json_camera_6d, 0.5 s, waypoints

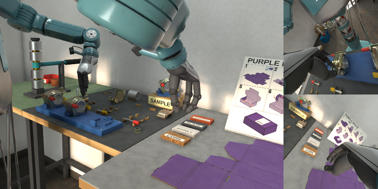R 106 35 634, -5 97 25, 81 -10 57, 17, tips 15 31 124, 21 62 126, 4 63 125. L -222 -11 917, -5 97 26, -5 -26 96, 4, tips 15 -32 124, 17 -58 125, 7 -44 64. Base. Camera 335, 6 -97 -25
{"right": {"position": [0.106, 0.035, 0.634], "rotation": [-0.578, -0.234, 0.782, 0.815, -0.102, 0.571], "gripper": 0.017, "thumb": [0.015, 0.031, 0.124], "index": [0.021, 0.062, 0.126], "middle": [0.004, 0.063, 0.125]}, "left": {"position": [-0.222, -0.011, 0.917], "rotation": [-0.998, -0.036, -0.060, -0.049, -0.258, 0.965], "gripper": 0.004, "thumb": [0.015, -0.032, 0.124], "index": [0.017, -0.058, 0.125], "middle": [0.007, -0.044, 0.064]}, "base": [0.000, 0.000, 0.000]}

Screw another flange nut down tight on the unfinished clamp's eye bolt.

{"right": {"position": [0.106, 0.035, 0.634], "rotation": [-0.578, -0.235, 0.782, 0.815, -0.102, 0.571], "gripper": 0.017, "thumb": [0.015, 0.031, 0.124], "index": [0.021, 0.063, 0.126], "middle": [0.004, 0.064, 0.125]}, "left": {"position": [-0.222, -0.011, 0.916], "rotation": [-0.555, -0.240, 0.797, 0.830, -0.099, 0.548], "gripper": 0.000, "thumb": [0.017, -0.047, 0.119], "index": [0.019, -0.043, 0.119], "middle": [0.007, -0.045, 0.063]}, "base": [0.000, 0.000, 0.000]}
